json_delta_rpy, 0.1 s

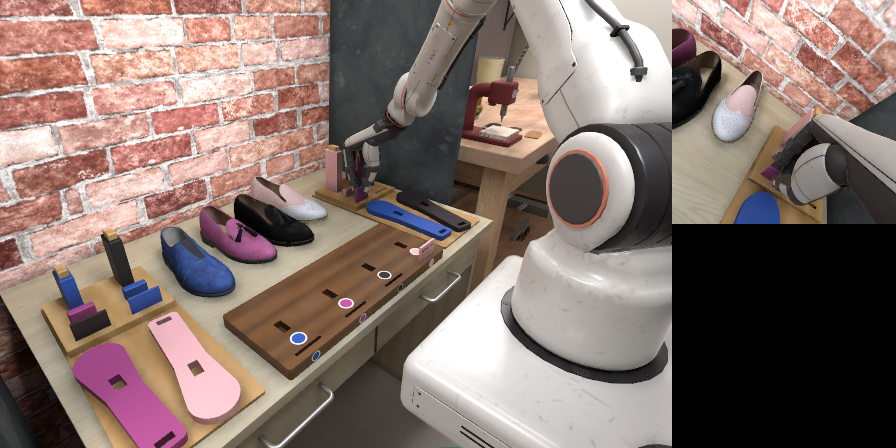R 666 -337 61, -1 1 -100, 100 0 -1, 0, tips 21 54 176, 34 74 179, 9 75 178, -14 58 83, -30 58 75. Base. Camera 28 453 495, 60 -64 -48, -73 -68 0

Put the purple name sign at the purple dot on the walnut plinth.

{"arm": {"position": {"x": -2.5, "y": 2.0, "z": 4.5}, "rotation": {"roll": -0.1, "pitch": 1.0, "yaw": -3.9}, "little": {"little_x": -0.3, "little_y": 0.5, "little_z": -1.0}}}
